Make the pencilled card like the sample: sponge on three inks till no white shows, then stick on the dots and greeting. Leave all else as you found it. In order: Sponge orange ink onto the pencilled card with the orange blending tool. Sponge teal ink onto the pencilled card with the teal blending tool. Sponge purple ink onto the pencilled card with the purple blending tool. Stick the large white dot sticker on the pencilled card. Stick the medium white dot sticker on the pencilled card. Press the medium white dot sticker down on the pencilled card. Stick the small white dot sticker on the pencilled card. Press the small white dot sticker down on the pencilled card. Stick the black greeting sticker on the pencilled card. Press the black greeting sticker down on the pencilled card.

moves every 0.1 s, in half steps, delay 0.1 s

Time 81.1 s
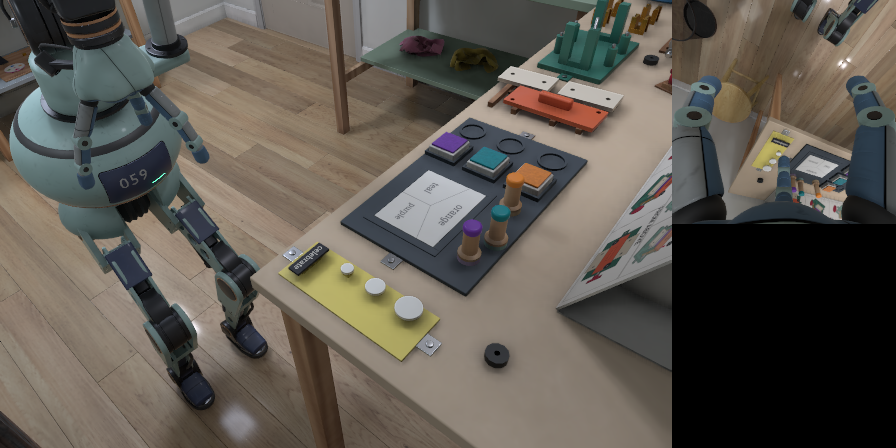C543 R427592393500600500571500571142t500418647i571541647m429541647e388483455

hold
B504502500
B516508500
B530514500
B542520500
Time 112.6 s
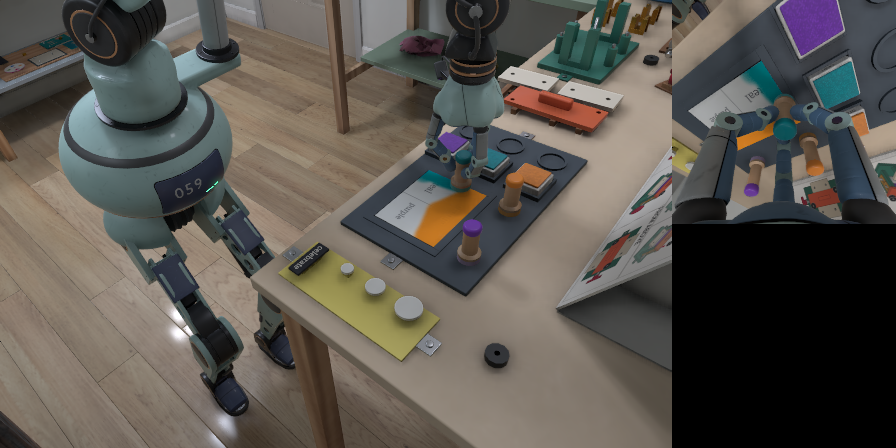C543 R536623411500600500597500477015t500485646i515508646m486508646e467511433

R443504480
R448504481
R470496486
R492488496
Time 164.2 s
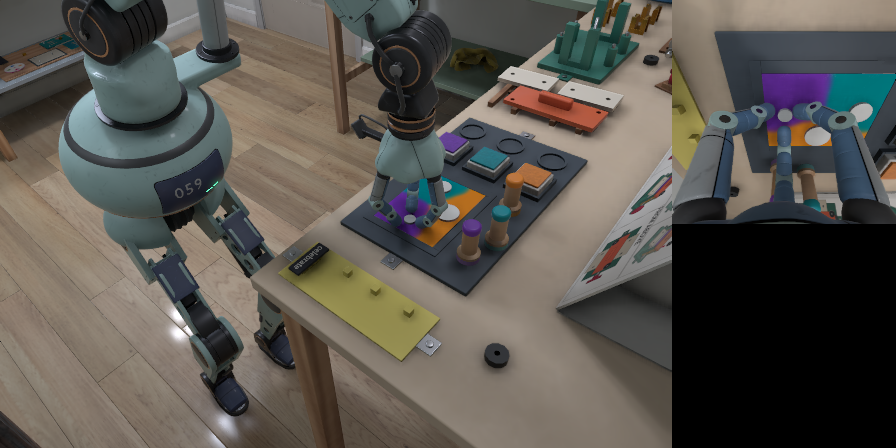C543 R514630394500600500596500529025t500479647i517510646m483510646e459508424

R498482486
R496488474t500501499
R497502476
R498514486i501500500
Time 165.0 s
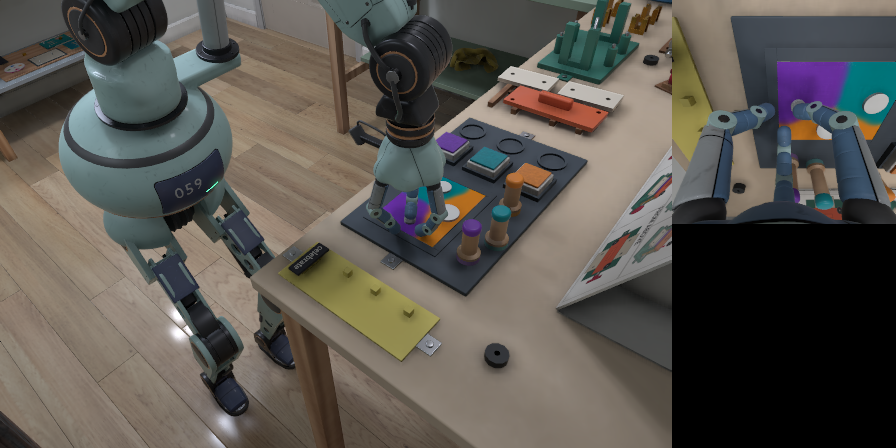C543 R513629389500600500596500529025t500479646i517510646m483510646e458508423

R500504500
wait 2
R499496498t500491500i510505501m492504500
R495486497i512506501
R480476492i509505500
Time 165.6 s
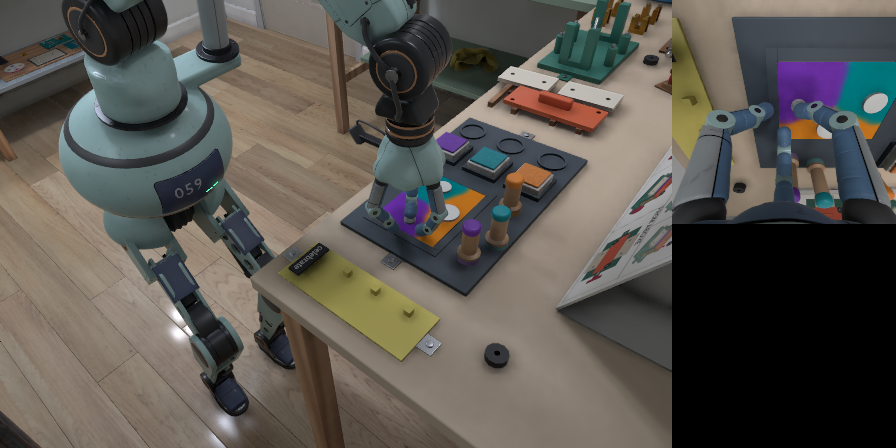C543 R513629389500600500596500529032t500475646i521512647m480512646e458508423

R461472483i503502500
R438480471i499500500
R423490464
R416496460
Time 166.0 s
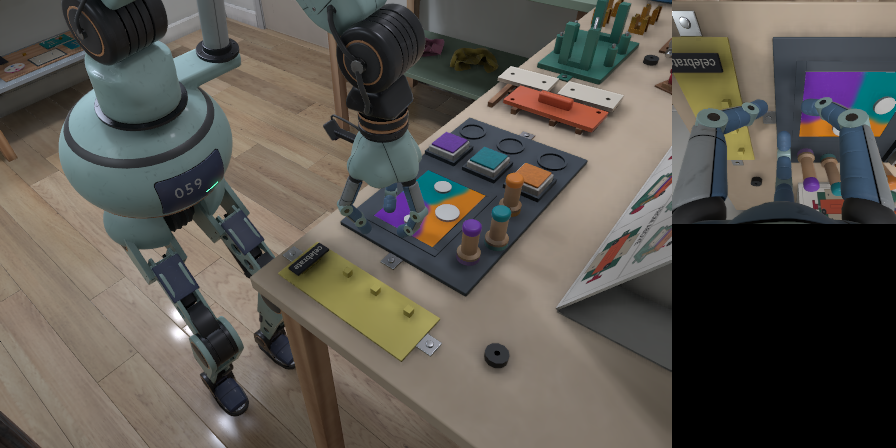C543 R503624384500600500596500529043t500470646i526515647m475514646e452503423

R416500460
R428500464
R441500473
R460500481
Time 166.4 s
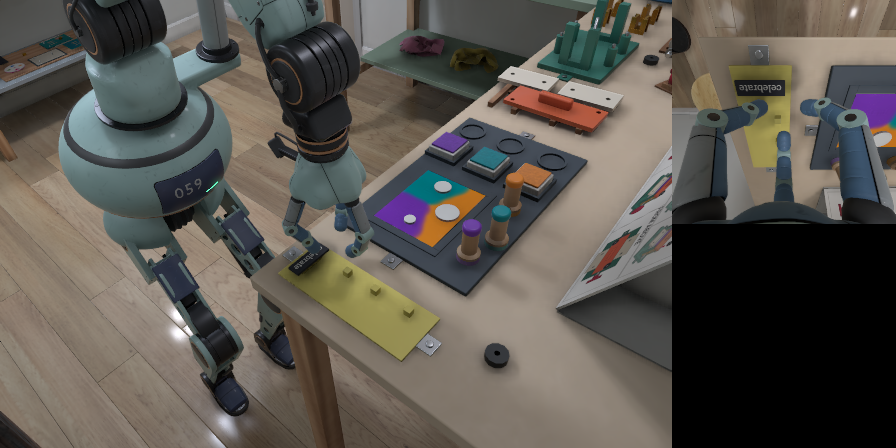C543 R485624376500600500596500529043t500470646i526515647m475514646e444499421

R475502489
R490500495
hold
hold
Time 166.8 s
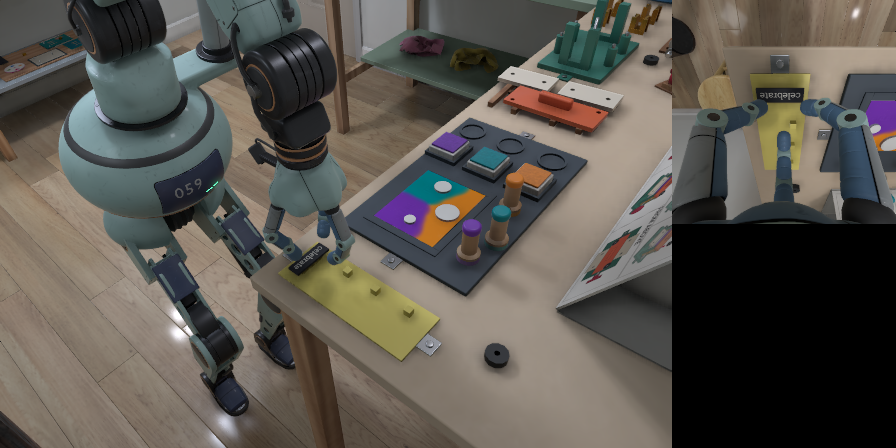C543 R481624374500600500596500529043t500470646i526515647m475514646e441498420

hold
R493504504
R485510507
R478516511
R477520514
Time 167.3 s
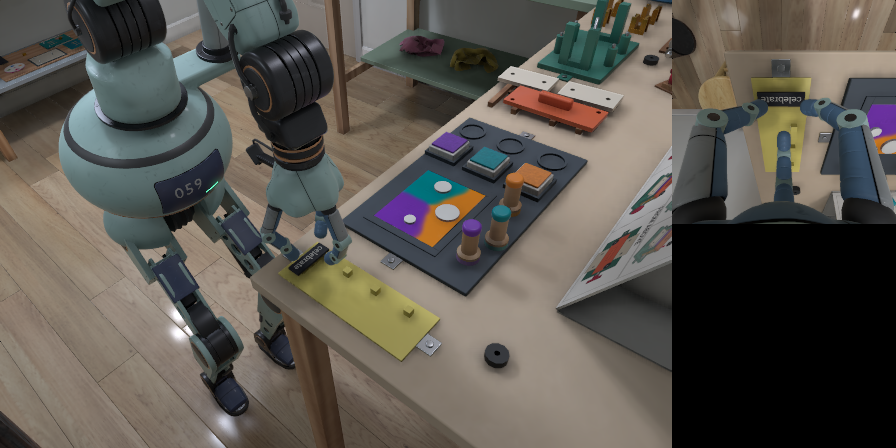C543 R479625375500600500596500529043t500470646i526515647m475514646e441498420

R484522509
R493524504
R498518501
R500510500
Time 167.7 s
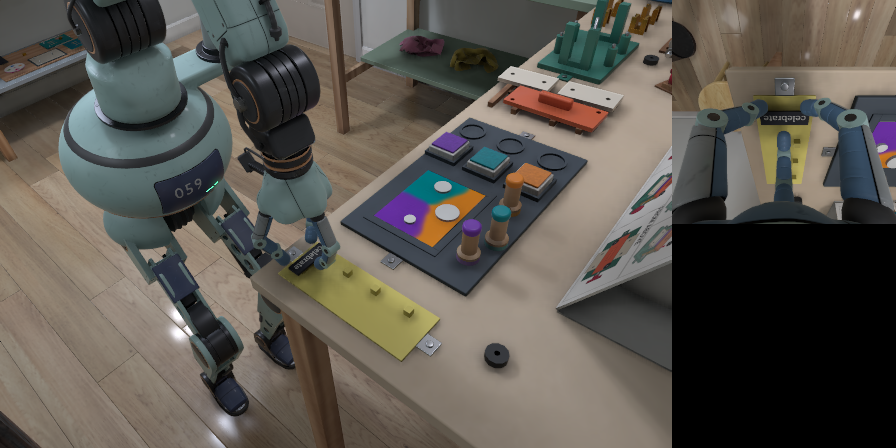C543 R476630377500600500596500529043t500470646i526515647m475514646e441499419

R500504500
hold
Rt500505500i495497500m504498500
hold
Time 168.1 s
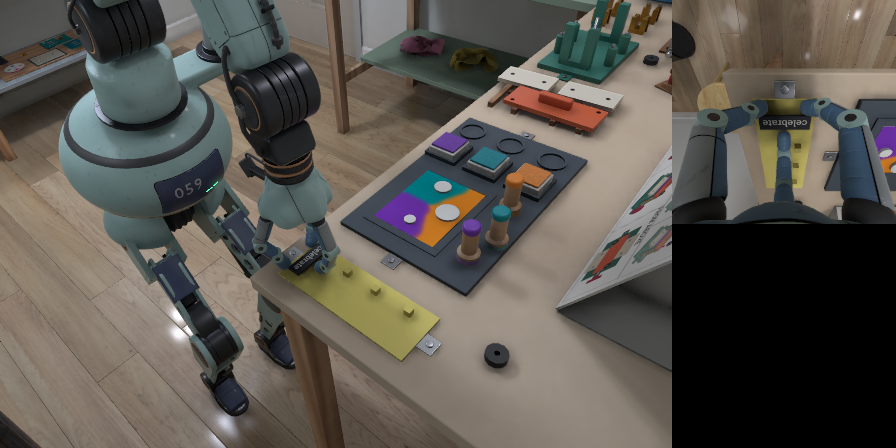C543 R476631377500600500596500529043t500470646i526515647m475514646e442500418

hold
Rt500505500i496497500m504498500
Rt500501500i498499499m501499500
Rt500501500i498499499
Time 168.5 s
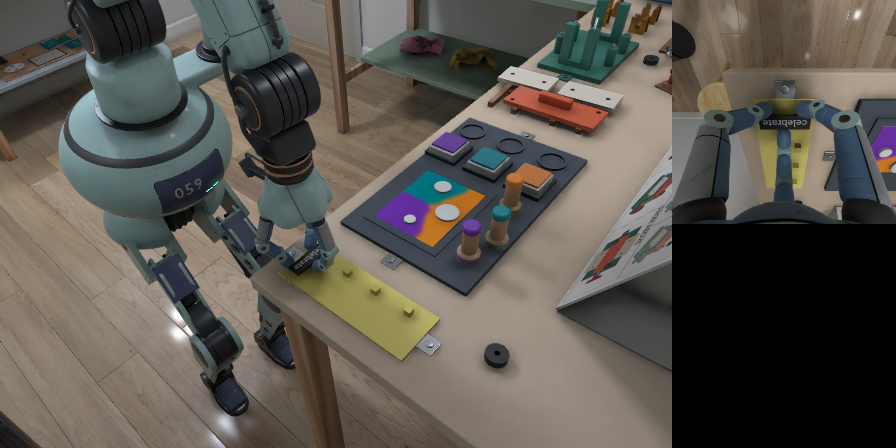C543 R476631377500600500596500529032t500476647i521512647m479512646e442499418

Rt500501500i498499499m501499500
R502500499
R503500497
R503500497
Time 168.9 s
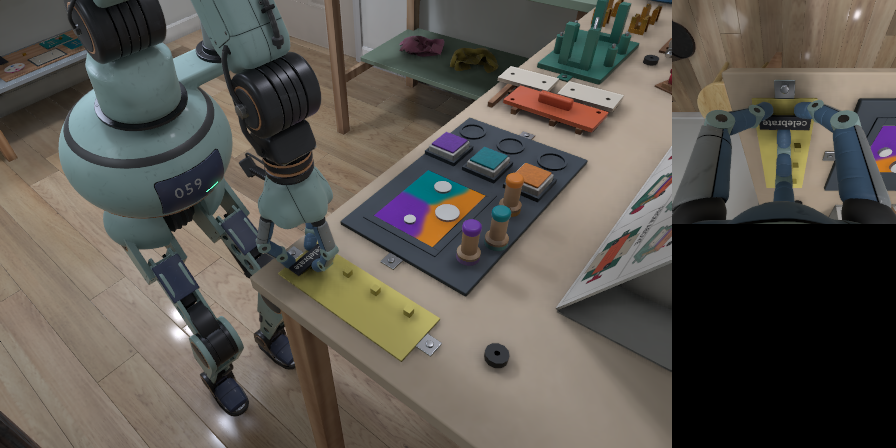C543 R476631377500600500596500529030t500477647i519511646m480511646e442500418

R503500497
hold
R502496499i500501500
R502488499i501501501
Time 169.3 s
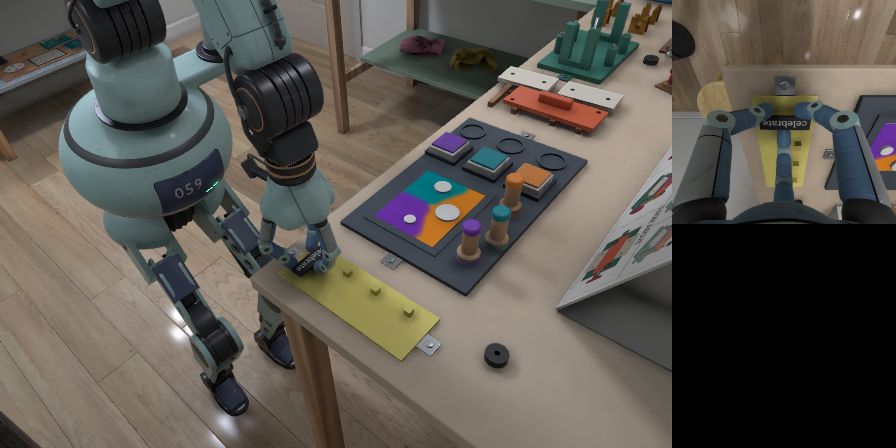C543 R477631376500600500596500529029t500477647i519511646m480512647e442500418

R501482497t500499500
R503478497
R503478497
R502486499m501500500
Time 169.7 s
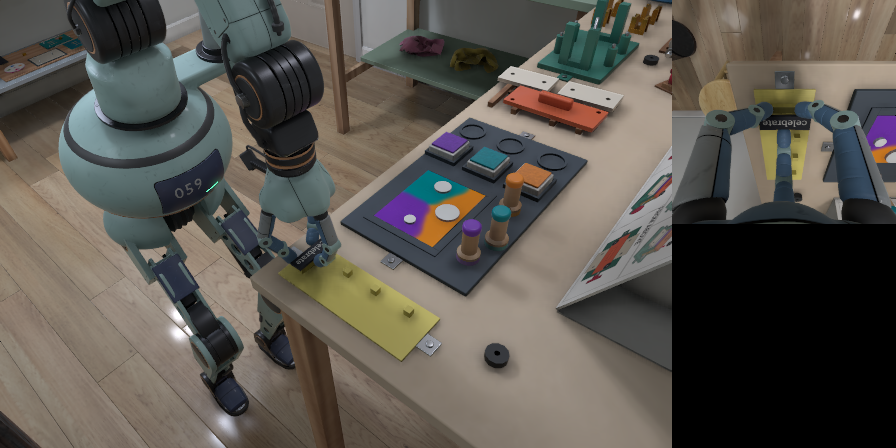C543 R477627376500600500596500529031t500476647i520511647m480511646e441498420

hold
R500500500t500501500
hold
R503500501
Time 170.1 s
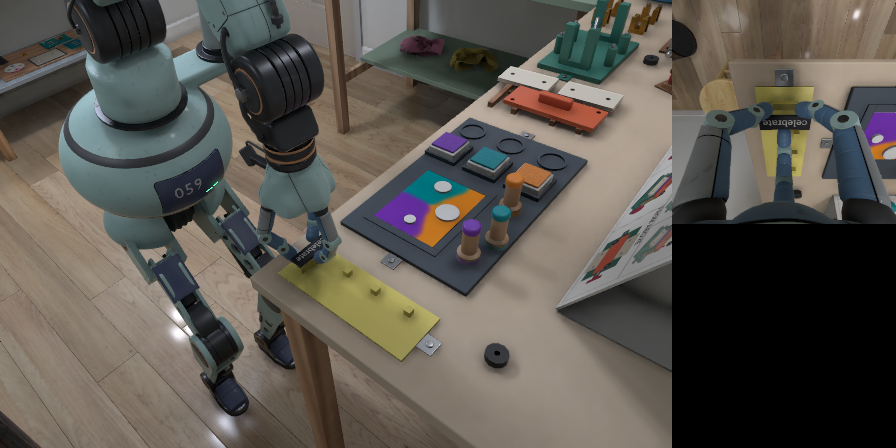C543 R477625376500600500596500529031t500477647i520512647m480512647e440498420

R509500508
R518500515
R535500531
R551500547m500499500
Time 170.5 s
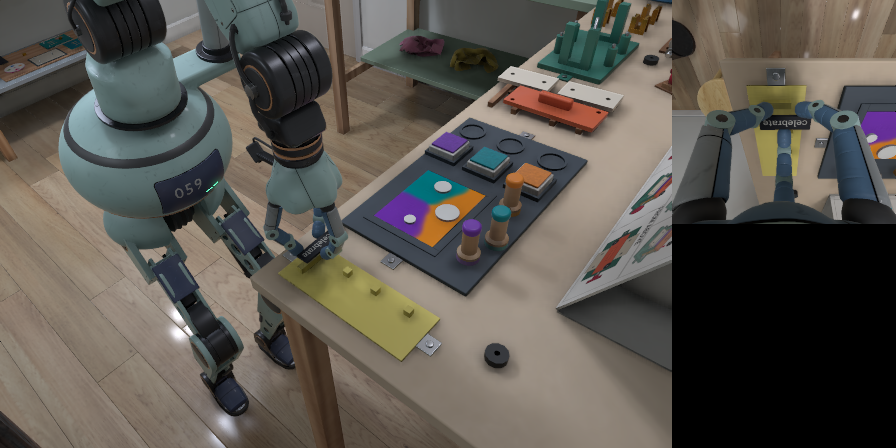C543 R480625378500600500596500529030t500477647i520512647m480512647e441498421

R568500560
R576500568
R575500571
R571500565
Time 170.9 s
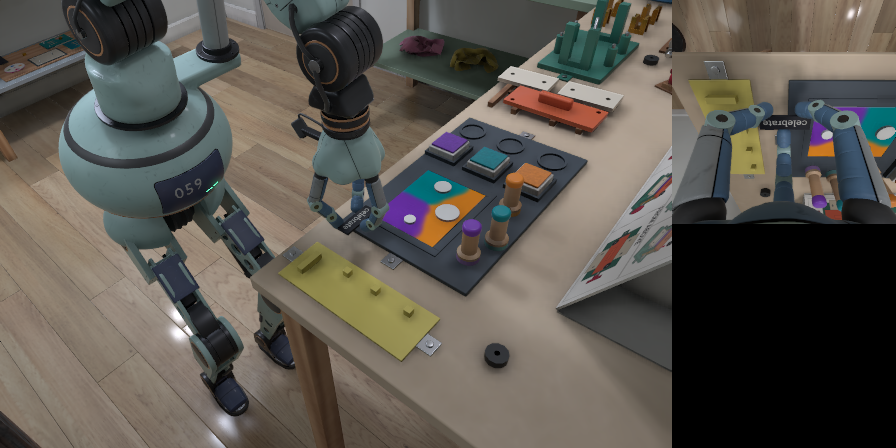C543 R495625392499600500596501529031t500477647i520512647m480511647e447499425

R564500557
R558500551m501500500
R548506546
R539510538
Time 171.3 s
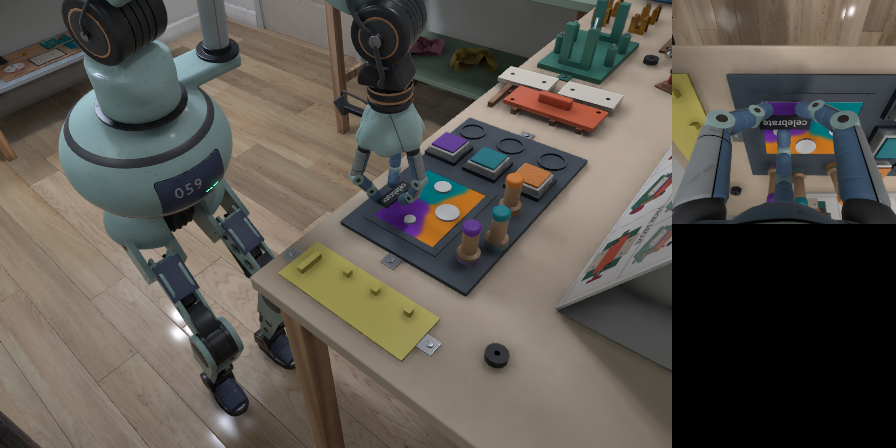C543 R509626404499600500596501529031t500477647i520512647m480512647e453501430

R529514524
R518520515
R508518506
R503512501t500498500i501501500m499500499
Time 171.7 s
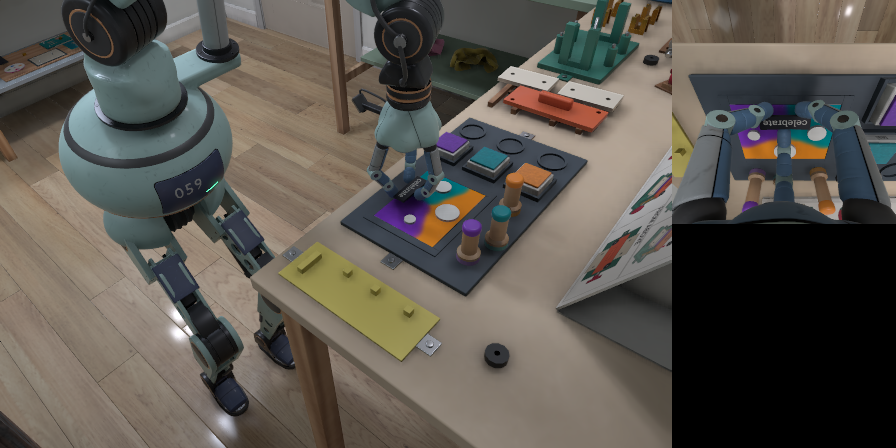C543 R515629409499600500596501529030t500477647i520512647m480512647e458504431

R500506500
Rm499501499
Rm499501500
Rt500496500i505503500m497502500
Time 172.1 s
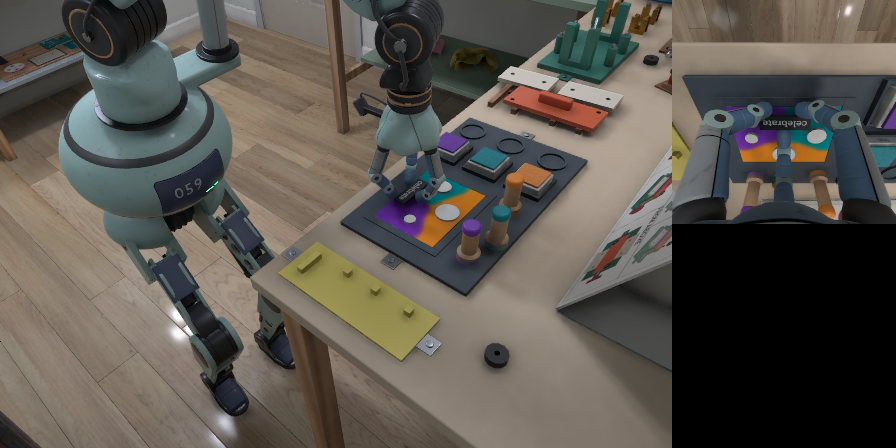C543 R515630409500600500596500529032t500476647i520512646m479512646e459505431

hold
Rt500495500i506503500
Ri504503500
hold
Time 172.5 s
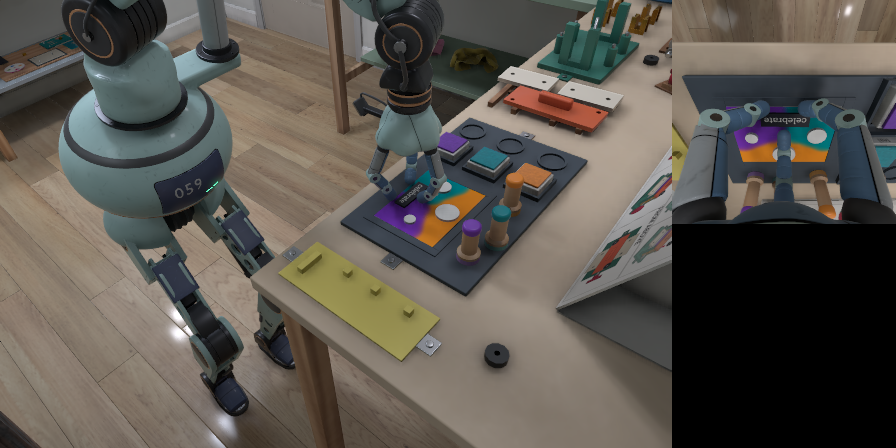C543 R515630409500600500596500529039t500472646i524514646m477514646e459505431

Rt500499500i501501500
Rt500501500i499499500
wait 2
R500492500t500504499i495497499m505497499
R501482497t500509497i489494496m510494496
R512482490t500512496i486492494m514492494
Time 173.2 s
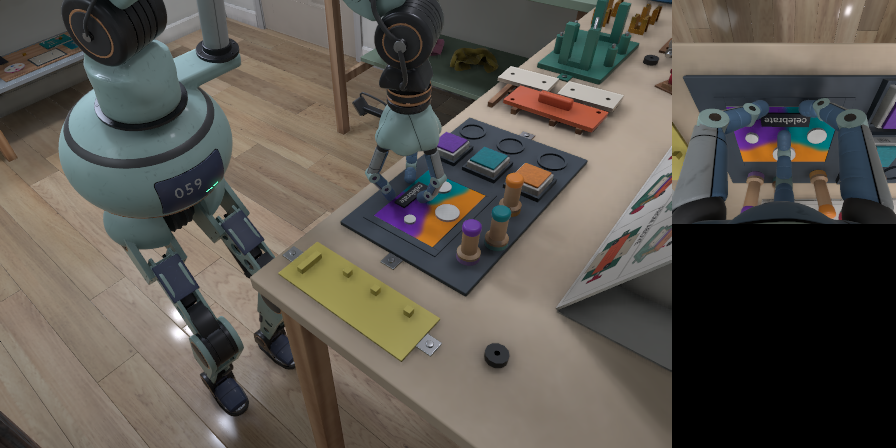C543 R515630409500600500596500529039t500472646i524514646m477514646e459504431

R522490483t500497501i503502501m496502501
R520504485i508504504
R514512491t500492503
R507514496m495503502
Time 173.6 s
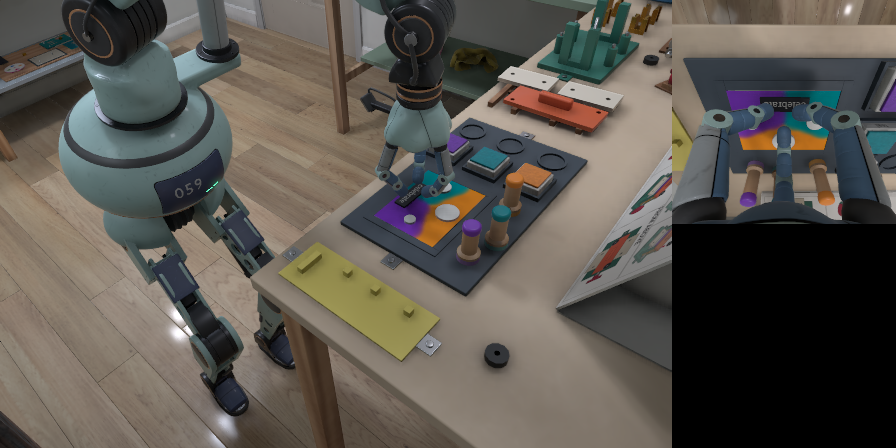C543 R518628406500600500596500529030t500475645i519511645m481511645e460505430

R501512497
R491506490
R484506482i500501500
R481506479
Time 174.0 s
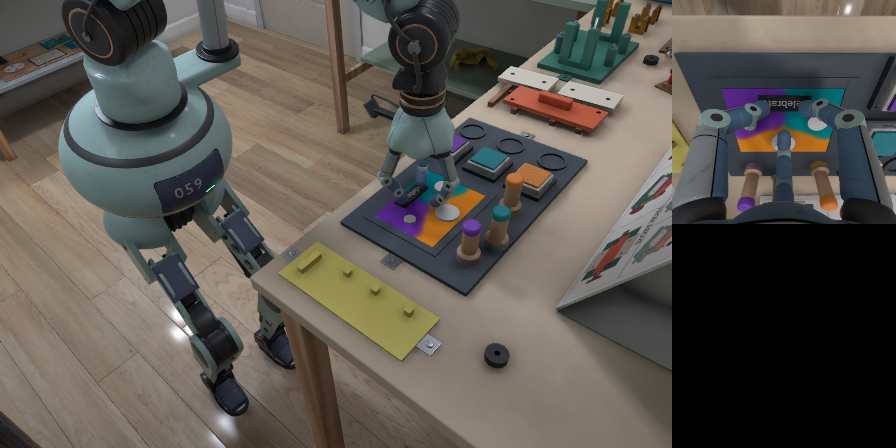C543 R519629405500600500596500529039t500473646i524514646m476514646e461507429

R481506479i500499500
R479506479i499496500
R476508478i495492499
R478508478i496492499
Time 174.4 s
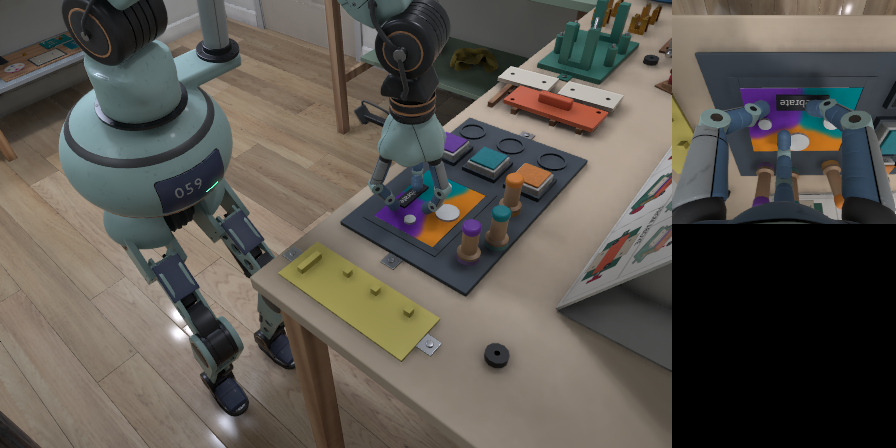C543 R515629401500600501596499529042t500473647i527519647m476514646e458506427

R481506479i496493500
R485506486
R491508492i493489499
Ri496493499
